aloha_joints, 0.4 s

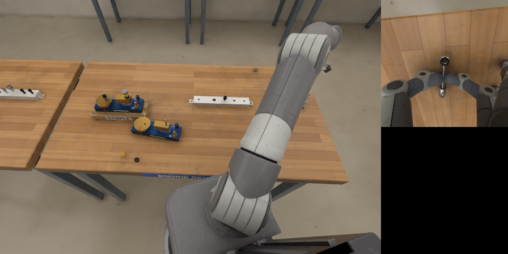R joints 42 59 -19 58 -5 78 125, 511 -559 10, -1 0 -100, -89 45 1, 0, tips 0 -14 157, 30 111 167, 0 8 159, -30 111 168. Torso joints 744. Base. Camera 6 137 720, 51 -15 -85, -28 -96 0
[0.734, 1.036, -0.328, 1.006, -0.079, 1.358, 2.186, 0.00, 0.000, -0.014, 0.157, 0.030, 0.111, 0.167, 0.000, 0.008, 0.159, -0.030, 0.111, 0.168, 0.744, 0.000, 0.000, 0.000]

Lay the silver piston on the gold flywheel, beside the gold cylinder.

[0.694, 0.977, -0.316, 1.057, -0.097, 1.358, 2.135, 0.00, 0.000, -0.007, 0.153, 0.030, 0.099, 0.175, 0.000, -0.003, 0.152, -0.030, 0.105, 0.172, 0.745, 0.000, 0.000, 0.000]
